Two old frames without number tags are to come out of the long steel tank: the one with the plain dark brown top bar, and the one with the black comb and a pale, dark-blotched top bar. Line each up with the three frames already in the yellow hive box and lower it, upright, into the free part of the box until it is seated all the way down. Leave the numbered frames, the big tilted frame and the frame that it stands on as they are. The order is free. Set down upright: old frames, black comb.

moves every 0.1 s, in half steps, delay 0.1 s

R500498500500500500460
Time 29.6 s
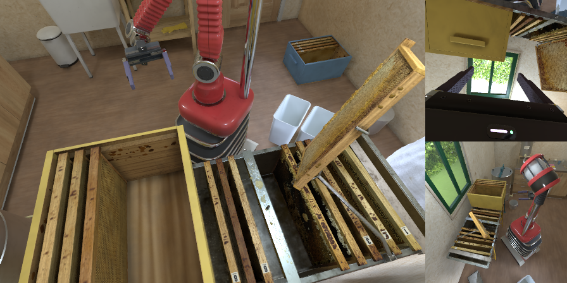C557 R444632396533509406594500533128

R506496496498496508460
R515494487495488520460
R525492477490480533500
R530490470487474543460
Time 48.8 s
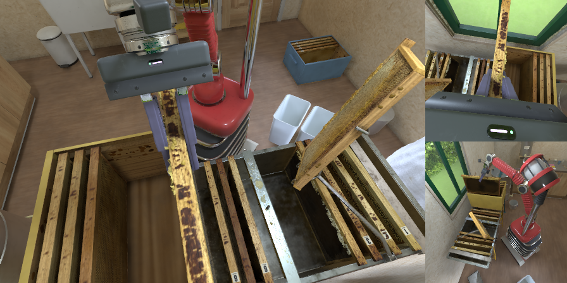C557 R485580286513585449403501477025

R403486483
R404488481
R412492483
R419500487
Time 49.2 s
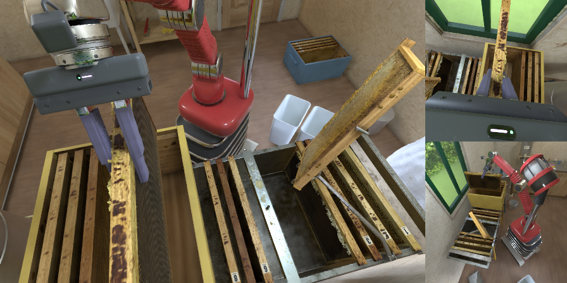C557 R463581280512585449403501477025

R439512492
R457518496
R479520501
R491510504
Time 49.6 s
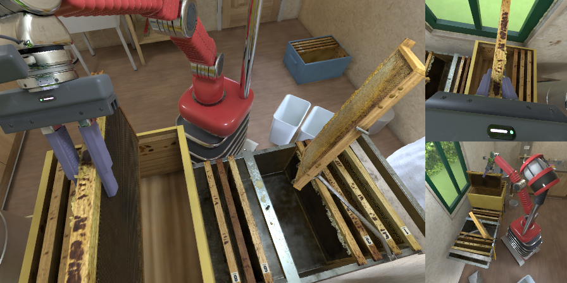C557 R453586278512584448402500478025

R498498508
hold
hold
R500484504
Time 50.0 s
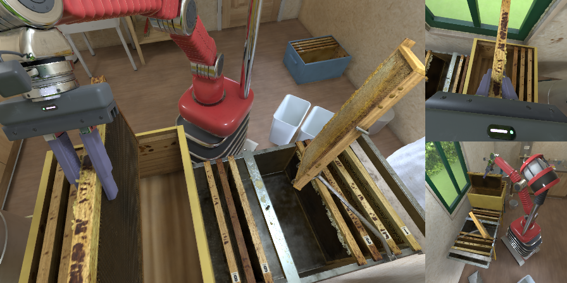C557 R452589278512585448402500478025

hold
R499488506
R501496507499500502500
R503506508
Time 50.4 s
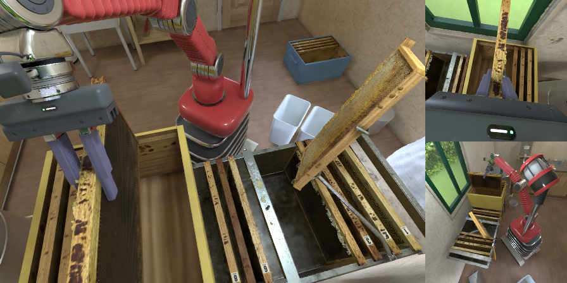C557 R452590278512585448402500478025

R503512508499498502500
R502514510
R500516509
R500512509
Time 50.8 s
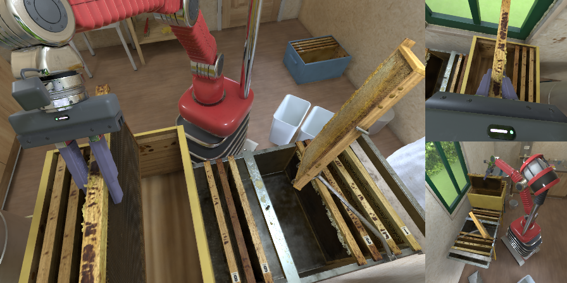C557 R452595278512584447403499477025

R501508507
R502500505
R500492504
hold
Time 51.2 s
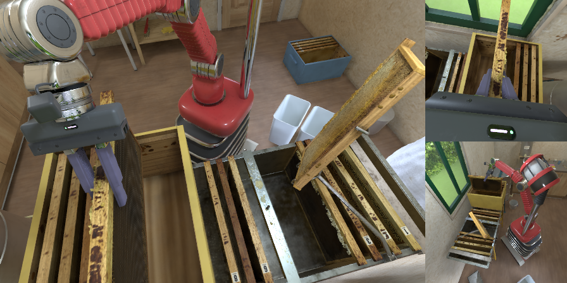C557 R452600278511585448403499477025

hold
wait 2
R501482507
hold
hold
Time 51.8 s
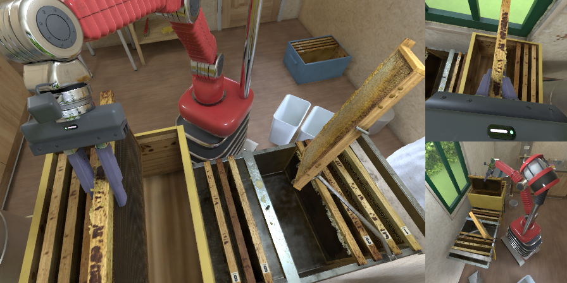C557 R452600278511585448403499477025

hold
R502492505
R502504505
R502518505
R499530506
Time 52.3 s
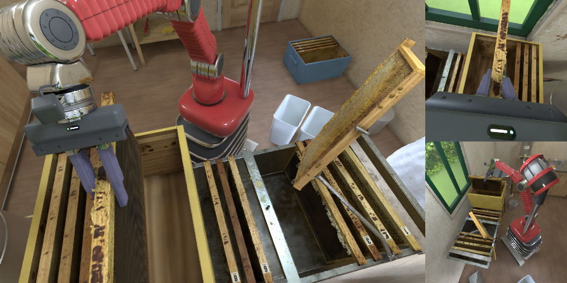C557 R453601278511584447403499477025

R499542506
R499554506
R502564505
R501574507
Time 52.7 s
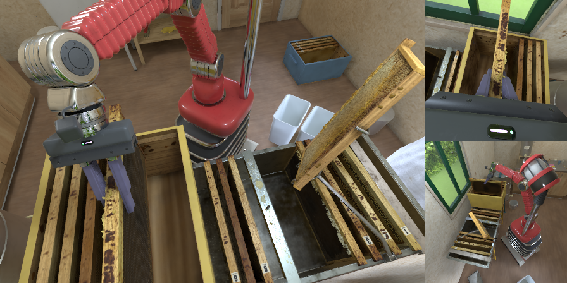C557 R452612278511584447403498477025

R501574507
R499570506
R500560504
R502550505
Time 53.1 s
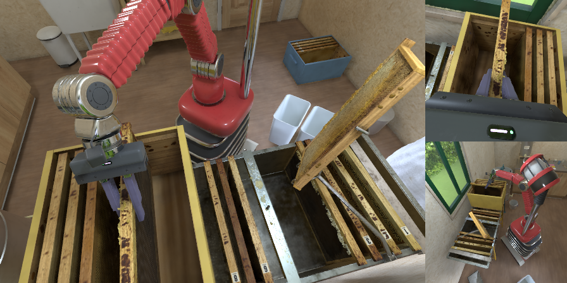C557 R452633278511584447403499477025

R501534507
R499524506
R499516506
R500512504
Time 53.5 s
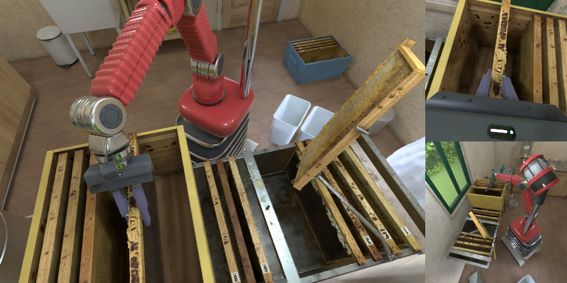C557 R452642278511584448403499477025

R502512505
R500510504
R502508505
R502504505
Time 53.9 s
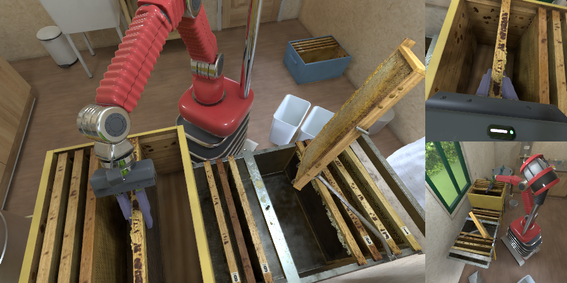C557 R452648278511585448403499478025

R500496504500500500500
hold
hold
R499508502502500501515
R499512502
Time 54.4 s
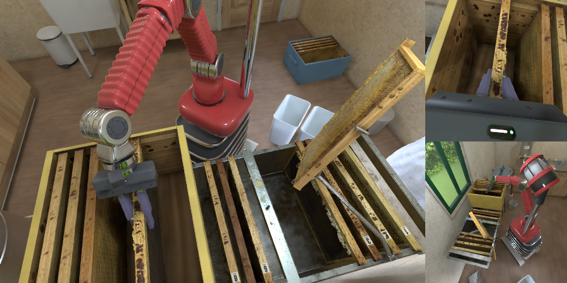C557 R453649278511584448403499477025

R499514502
R499516502
R501506503
R501498503
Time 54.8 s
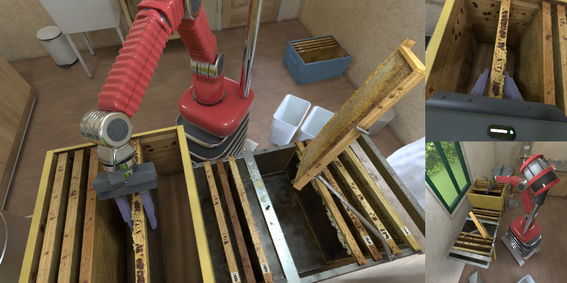C557 R452651278511585448403499477040

R501494503
R501488503
R500466509
R499442515
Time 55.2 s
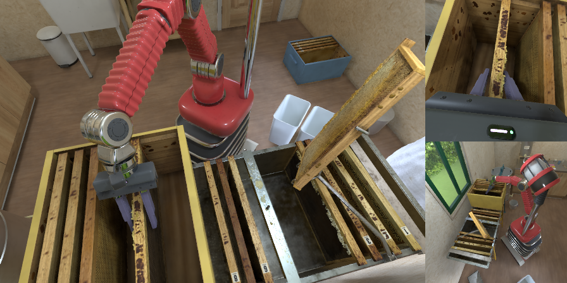C557 R452650279511585448403499477040

R499418524
R508410529
R542424532
R579454530
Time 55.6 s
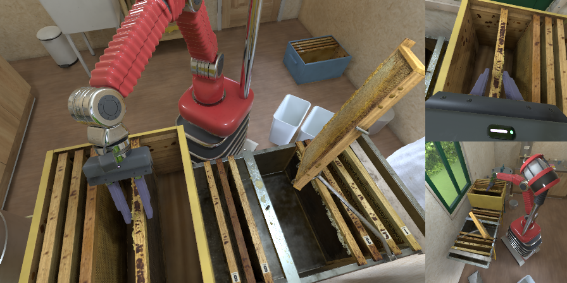C557 R452636283511585448403499477040

R603480527
R608492525
R611500524
R609498523
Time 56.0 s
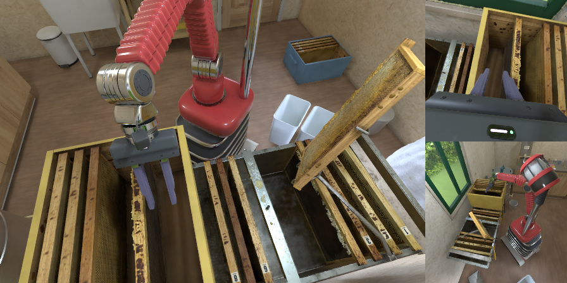C557 R470630288511585448403499477040

R609500523502500501500
R608504525
R606518524
R601532521501500498500
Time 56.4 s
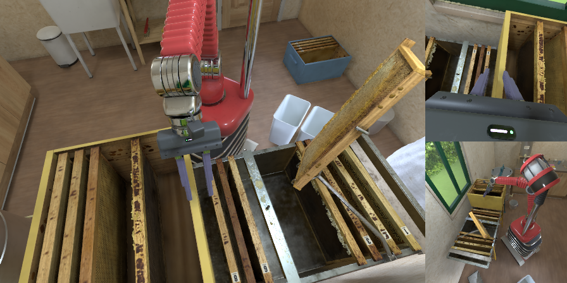C557 R492631294510585449403498478040

R590554521
R576572518
R555590512501500498500
R535602506
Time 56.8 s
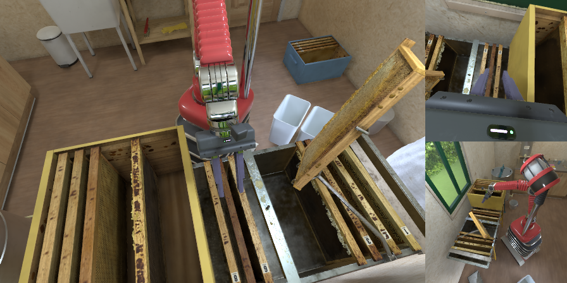C557 R512643298510585449402499478040

R516608504
R504610502
R496610500503500499500
R494608499
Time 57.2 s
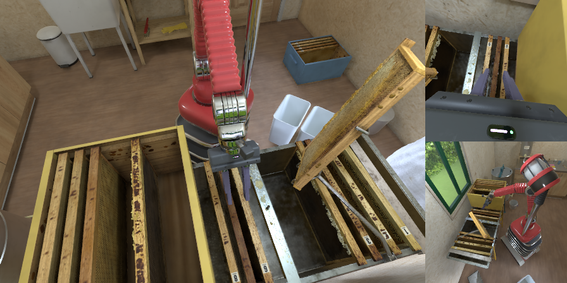C557 R515663299511586449402499478040

R496602500
R497592501
R497572501
R497550501
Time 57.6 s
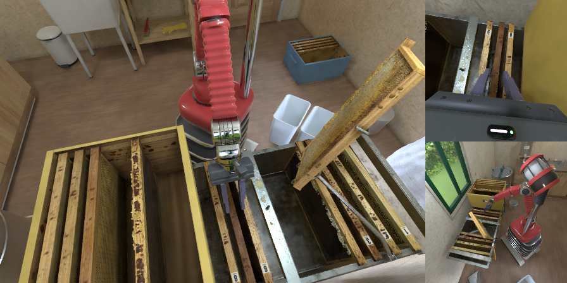C557 R514684299511586450402500478040

R497524501
hold
hold
hold
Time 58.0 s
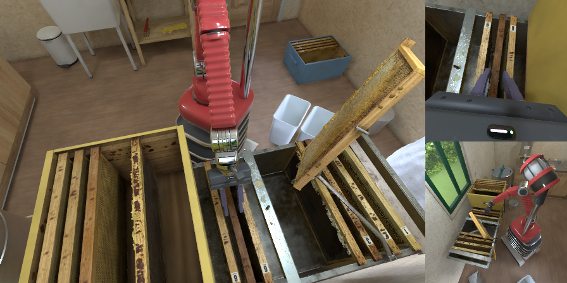C557 R514691299511586450402500478040

hold
hold
R501500498
hold
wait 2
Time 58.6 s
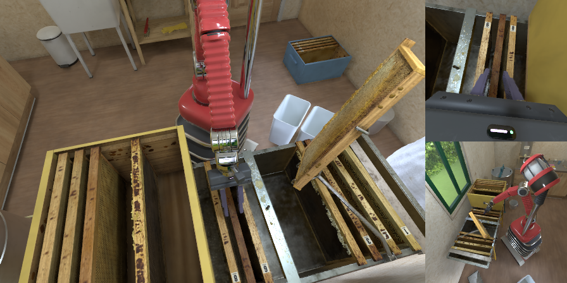C557 R514691299511586450402500478040

R504518493500500500494
R507540486
R506554483
R505550485
R503550486
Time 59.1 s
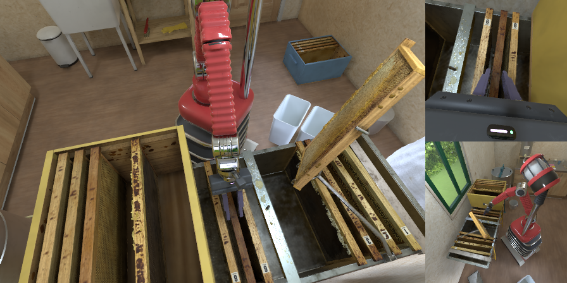C557 R515698296511586450402500478034

R504550487
R502544487
R503536490
R501520494
